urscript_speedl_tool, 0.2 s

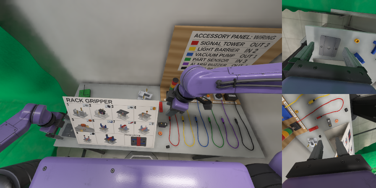R 128 460 215, -16 99 4, -24 0 -97, 42. L -429 637 178, 0 100 0, 12 0 99, 94. Base. Head 1 58. Camera 1536, 0 84 54, 100 0 0

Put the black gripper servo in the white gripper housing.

speedl(in_tool([0.055, 0.019, 0.231, -0.06, -0.07, -0.31]), a=5) # right
rq_move(141) # right
speedl(in_tool([0.000, 0.000, 0.000, 0.00, 0.00, 0.00]), a=5) # left
rq_move(0) # left
set_base([0.000, 0.000, 0.00])
set_head([0.00, 0.00])
